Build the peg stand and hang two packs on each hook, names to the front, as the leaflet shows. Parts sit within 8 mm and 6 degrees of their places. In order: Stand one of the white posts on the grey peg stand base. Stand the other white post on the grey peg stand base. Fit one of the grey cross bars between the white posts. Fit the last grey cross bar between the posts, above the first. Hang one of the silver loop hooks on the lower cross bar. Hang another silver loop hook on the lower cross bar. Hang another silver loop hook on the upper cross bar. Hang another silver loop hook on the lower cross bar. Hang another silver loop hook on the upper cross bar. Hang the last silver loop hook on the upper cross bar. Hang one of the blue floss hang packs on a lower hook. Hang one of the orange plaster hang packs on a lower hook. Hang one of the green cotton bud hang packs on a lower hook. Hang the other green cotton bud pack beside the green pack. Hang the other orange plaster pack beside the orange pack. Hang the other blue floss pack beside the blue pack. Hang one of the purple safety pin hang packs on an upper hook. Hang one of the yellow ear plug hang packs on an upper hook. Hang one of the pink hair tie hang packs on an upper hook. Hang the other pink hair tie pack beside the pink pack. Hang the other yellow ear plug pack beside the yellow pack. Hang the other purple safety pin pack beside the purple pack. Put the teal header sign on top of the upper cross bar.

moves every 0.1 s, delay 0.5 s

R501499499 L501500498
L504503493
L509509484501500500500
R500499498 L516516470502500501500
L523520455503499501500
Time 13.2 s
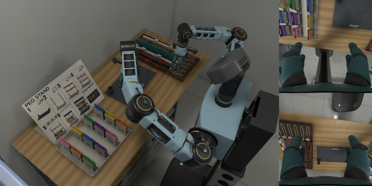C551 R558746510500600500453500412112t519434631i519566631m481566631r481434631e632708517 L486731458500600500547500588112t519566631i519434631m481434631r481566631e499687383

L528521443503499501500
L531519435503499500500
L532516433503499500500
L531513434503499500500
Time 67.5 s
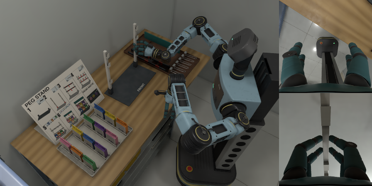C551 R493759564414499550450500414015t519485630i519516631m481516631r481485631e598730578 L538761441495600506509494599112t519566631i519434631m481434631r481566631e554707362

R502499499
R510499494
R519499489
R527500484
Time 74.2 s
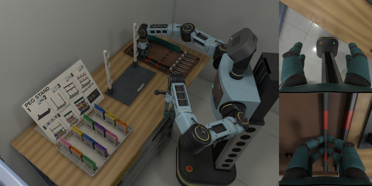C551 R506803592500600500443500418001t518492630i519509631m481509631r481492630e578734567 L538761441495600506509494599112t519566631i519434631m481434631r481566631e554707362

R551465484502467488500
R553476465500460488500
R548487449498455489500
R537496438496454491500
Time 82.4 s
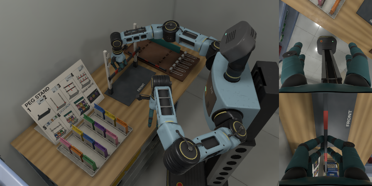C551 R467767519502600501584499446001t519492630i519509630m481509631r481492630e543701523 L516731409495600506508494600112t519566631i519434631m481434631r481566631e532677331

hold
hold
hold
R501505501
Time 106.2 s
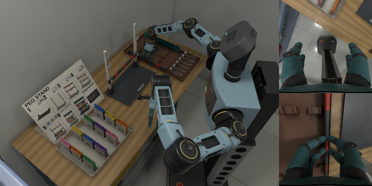C551 R514799576484596478443473422002t518494630i519513630m481512631r481494630e578712547 L517731410495600506508494600112t519566631i519434631m481434631r481566631e532677331

hold
hold
hold
hold
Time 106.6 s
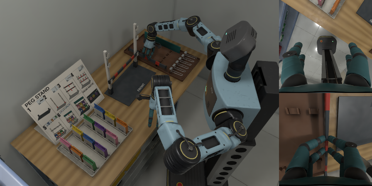C551 R513792576484596478443473422002t519494630i519512630m481511630r481493631e581709548 L517731410495600506508494600112t519566631i519434631m481434631r481566631e532677330

R508487492499505497500
R514474483499512494500
R520456471499521489500
R520444461500530485500
R514436452501537483500
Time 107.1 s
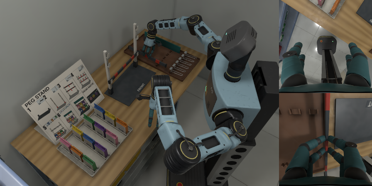C551 R513790576484596478443473422002t519494630i519512630m481511630r481493631e582708549 L516731410495600506508494600112t519566631i519434631m481434631r481566631e532677330

R505434448502541482500r500522487
R493434445503544483500
R483436445505544485500
R473439445506544488500e464485496 Le500499501
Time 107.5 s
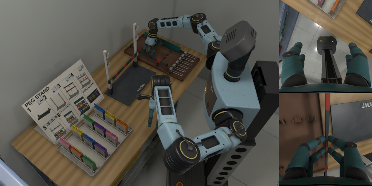C551 R518781571488597479430477432002t519494630i519512630m481511630r481493631e593705551 L517731410495600506508494600112t519566631i519434631m481434631r481566631e532677330

R465442446507542491500
R457445448507540495500
R450449452508537499500
R443454458508533504500
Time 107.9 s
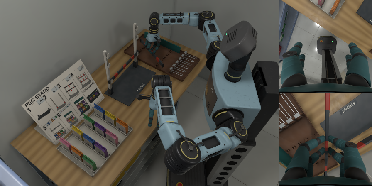C551 R519760554499599485404494471002t519494630i519512630m481511630r481493631e594702551 L517731410495600506508494600112t519566631i519434631m481434631r481566631e532677331

R439460466508528507500
R445469476506521508500
R455479486505515507500
R472488493503509505500
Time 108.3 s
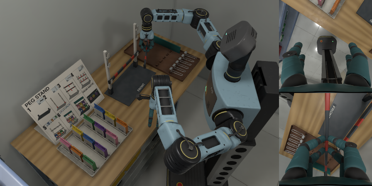C551 R509744539503600492401504513002t519494630i519512630m481511630r481493631e583698549 L517731410495600506508494600112t519566631i519434631m481434631r481566631e532677331

hold
hold
hold
hold
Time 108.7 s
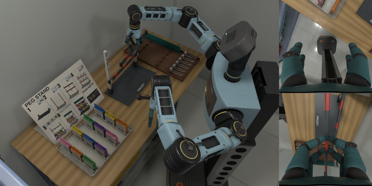C551 R489730528498600500411498546002t519494630i519512630m481511630r481493631e565690541 L516731410495600506508494600112t519566631i519434631m481434631r481566631e532677331

hold
hold
hold
R502499500
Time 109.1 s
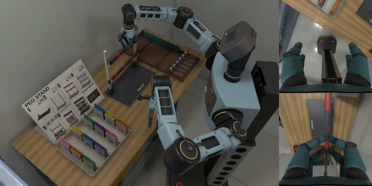C551 R482727526494600503415493552002t519494630i519512630m481511630r481493631e559689537 L517731410495600506508494600112t519566631i519434631m481434631r481566631e532677331

hold
hold
hold
hold
R493501504
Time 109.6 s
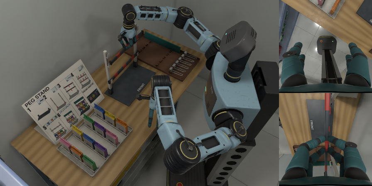C551 R482727526493600503415493552002t519494630i519512630m481511630r481493631e560689537 L516731410495600506508494600112t519566631i519434631m481434631r481566631e532677331

R485503509500499499500e483496487
R481506511
R483509509500499499500
R489512505500500499500
R496515502
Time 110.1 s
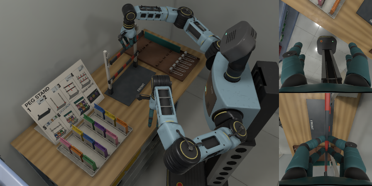C551 R482728527493600503415493552002t519494630i519512630m481511630r481493631e559689537 L517731410495600506508494600112t519566631i519434631m481434631r481566631e532677331

R500518500
R502519500
R501513499t500513493r500523486
R501507499
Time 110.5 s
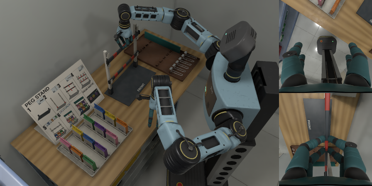C551 R475731530495600502414495552002t519494630i519512630m481511630r481493631e554689533 L516731410495600506508494600112t519566631i519434631m481434631r481566631e532677331

hold
hold
hold
hold
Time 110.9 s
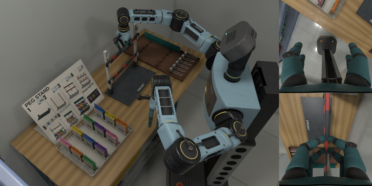C551 R475736530496600503415495552002t519494630i519512630m481511630r481493631e554691533 L517731410495600506508494599112t519566631i519434631m481434631r481566631e532677331

Rt500506497i500490496m500488495r500512494
Rt500499500i500499500m500499500r500499500
Rt500498500i500502500m500502500r500498500
Rt500496500i500504500m500504500r500496500
Rt500490500i500509500m500509500r500490500
Rt500489501i500510501m500509500r500489500
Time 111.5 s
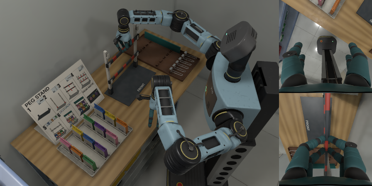C551 R475737530495600503415495552002t519494630i519512630m481511630r481493630e554691533 L517731409495600506508494599112t519566631i519434631m481434631r481566631e532677331

Rt500492501i500505501m500504500r500492500
Rt500497500i500499501r500497500
Rm500498500
hold
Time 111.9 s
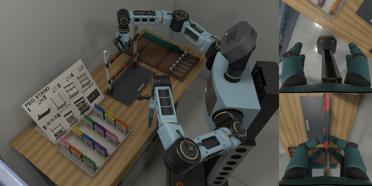C551 R475738530496600503415495552012t519488630i519517630m481516631r481488631e554691534 L516731410495600506508494600112t519566631i519434631m481434631r481566631e532677331

R501493499
R501482499
R504467501501500500500
R508452505504499500500
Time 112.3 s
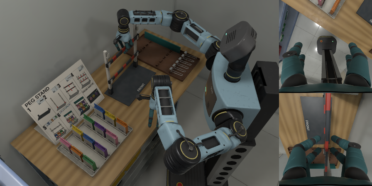C551 R475738530496600503415495552024t519481631i519521631m481520631r481481631e554691534 L517731409495600506508494599112t519566631i519434631m481434631r481566631e532677331

R513440512508498499500
R519433520513498499500e504470494
R527435530518497498500
R534443540521496498500
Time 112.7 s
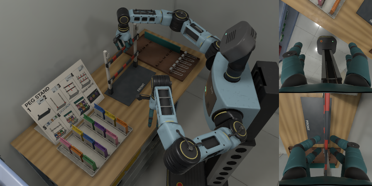C551 R475733531496600503415495552022t519481631i519519631m481519631r481481631e554690533 L516731410495600506508494600112t519566631i519434631m481434631r481566631e532677331

R537459544521495498500
R533478542518496498500
R525492531513497498500
R514498518
